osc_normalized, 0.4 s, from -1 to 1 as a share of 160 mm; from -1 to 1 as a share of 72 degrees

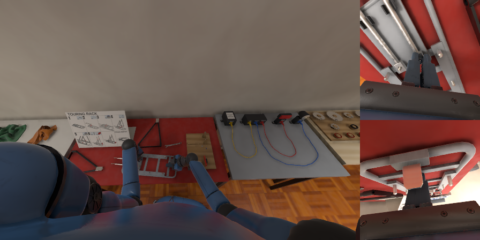R 365 141 24, -6 70 -71, -100 -8 0, 0. L 370 360 35, 0 0 -100, 83 -55 0, 9. Base. Camera 102 12 902, 61 10 -78, 17 -99 0

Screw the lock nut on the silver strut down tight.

[0.000, 0.000, 0.000, 0.000, 0.000, 0.000, 1.00, 0.000, 0.000, 0.000, 0.000, 0.000, 0.000, 0.49, 0.000, 0.000, 0.000]
